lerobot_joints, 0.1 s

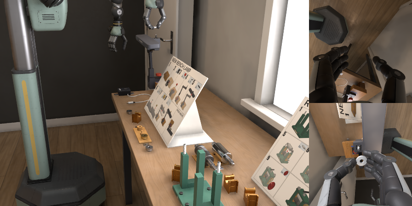R joints 130 35 -126 94 -76 32 -37, 561 -244 399, -1 3 -100, -100 -1 1, 23, tips 0 -18 143, 23 15 145, 0 22 147, -23 15 145. L joints 104 48 -116 123 -73 0 13, 432 230 209, 0 1 -100, 86 51 0, 61, tips 0 40 145, 23 -38 146, 0 -38 146, -23 -38 146. Torso joints 804. Base. Camera 199 -1752 557, 22 91 -35, 97 -23 0
{"right_j1.pos": 129.9, "right_j2.pos": 34.6, "right_j3.pos": -125.6, "right_j4.pos": 94.2, "right_j5.pos": -75.5, "right_j6.pos": 32.4, "right_j7.pos": -37.0, "right_grip.pos": 18, "right_thumb_x.pos": 0.0, "right_thumb_y.pos": -18.4, "right_thumb_z.pos": 143.5, "right_index_x.pos": 23.0, "right_index_y.pos": 14.7, "right_index_z.pos": 145.4, "right_middle_x.pos": 0.0, "right_middle_y.pos": 22.3, "right_middle_z.pos": 147.3, "right_ring_x.pos": -23.0, "right_ring_y.pos": 15.5, "right_ring_z.pos": 145.4, "left_j1.pos": 104.1, "left_j2.pos": 47.6, "left_j3.pos": -115.6, "left_j4.pos": 122.8, "left_j5.pos": -72.8, "left_j6.pos": -0.3, "left_j7.pos": 13.4, "left_grip.pos": 48, "left_thumb_x.pos": 0.0, "left_thumb_y.pos": 40.3, "left_thumb_z.pos": 144.8, "left_index_x.pos": 23.0, "left_index_y.pos": -38.4, "left_index_z.pos": 146.4, "left_middle_x.pos": 0.0, "left_middle_y.pos": -38.4, "left_middle_z.pos": 146.3, "left_ring_x.pos": -23.0, "left_ring_y.pos": -38.5, "left_ring_z.pos": 146.5, "t1.pos": 803.6, "forward.pos": 0.0, "left.pos": 0.0, "turn_left.pos": 0.0}

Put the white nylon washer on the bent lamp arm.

{"right_j1.pos": 129.4, "right_j2.pos": 34.8, "right_j3.pos": -126.5, "right_j4.pos": 94.7, "right_j5.pos": -75.6, "right_j6.pos": 30.4, "right_j7.pos": -36.9, "right_grip.pos": 6, "right_thumb_x.pos": 0.0, "right_thumb_y.pos": -13.0, "right_thumb_z.pos": 141.6, "right_index_x.pos": 23.0, "right_index_y.pos": 15.3, "right_index_z.pos": 145.4, "right_middle_x.pos": 0.0, "right_middle_y.pos": 14.2, "right_middle_z.pos": 144.9, "right_ring_x.pos": -23.0, "right_ring_y.pos": 16.1, "right_ring_z.pos": 145.4, "left_j1.pos": 104.1, "left_j2.pos": 47.6, "left_j3.pos": -115.6, "left_j4.pos": 122.8, "left_j5.pos": -72.8, "left_j6.pos": -0.4, "left_j7.pos": 13.4, "left_grip.pos": 49, "left_thumb_x.pos": 0.0, "left_thumb_y.pos": 40.4, "left_thumb_z.pos": 144.8, "left_index_x.pos": 23.0, "left_index_y.pos": -38.6, "left_index_z.pos": 146.4, "left_middle_x.pos": 0.0, "left_middle_y.pos": -38.7, "left_middle_z.pos": 146.3, "left_ring_x.pos": -23.0, "left_ring_y.pos": -38.8, "left_ring_z.pos": 146.5, "t1.pos": 804.1, "forward.pos": 0.0, "left.pos": 0.0, "turn_left.pos": 0.0}
